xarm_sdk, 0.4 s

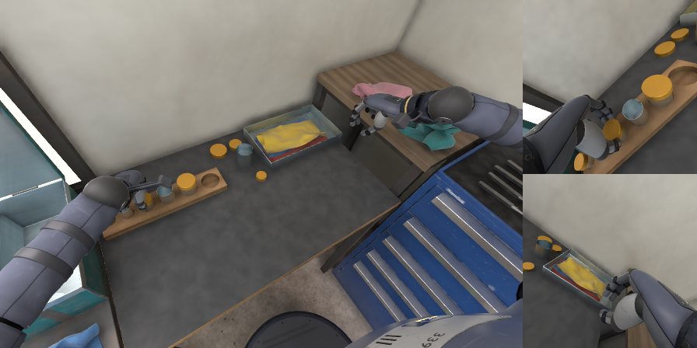R 559 -252 214, 21 4 -98, 96 19 21, 23, tips 15 28 125, 24 66 126, 6 65 125, -10 40 66, -21 39 60. L 590 357 65, 2 -2 -100, -100 -3 -2, 32, tips 15 -24 124, 24 -71 125, 6 -71 125, -10 -43 56, -22 -41 51. Base. Camera 170 213 665, 55 -26 -80, -33 -94 8
right.set_servo_cartesian([559.4, -252.2, 213.6, 167.9, 0.0, 101.2])
right.set_gripper_position(199)
right.move_thumb(15.0, 27.9, 124.5)
right.move_index(24.0, 65.8, 125.8)
right.move_middle(6.2, 65.0, 125.1)
right.move_ring(-10.2, 40.3, 66.0)
right.move_little(-21.1, 38.7, 59.8)
left.set_servo_cartesian([589.9, 356.6, 64.9, -178.7, -0.9, -88.5])
left.set_gripper_position(286)
left.move_thumb(15.3, -23.5, 124.4)
left.move_index(23.7, -71.0, 125.3)
left.move_middle(6.5, -70.8, 125.2)
left.move_ring(-10.2, -43.2, 55.6)
left.move_little(-21.8, -41.4, 50.9)
base.move(0.0, 0.0, 0.0)

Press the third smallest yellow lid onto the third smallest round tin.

right.set_servo_cartesian([559.3, -252.2, 213.6, 167.9, 0.0, 101.2])
right.set_gripper_position(201)
right.move_thumb(14.6, 27.4, 124.2)
right.move_middle(6.3, 64.9, 125.1)
right.move_ring(-10.3, 40.4, 65.9)
right.move_little(-20.8, 38.6, 59.8)
left.set_servo_cartesian([589.9, 356.7, 65.1, -178.7, -0.9, -88.5])
left.set_gripper_position(329)
left.move_thumb(15.2, -20.5, 124.5)
left.move_index(23.8, -74.4, 125.2)
left.move_middle(6.5, -74.2, 125.3)
left.move_ring(-10.4, -43.5, 55.1)
left.move_little(-21.4, -41.4, 51.0)
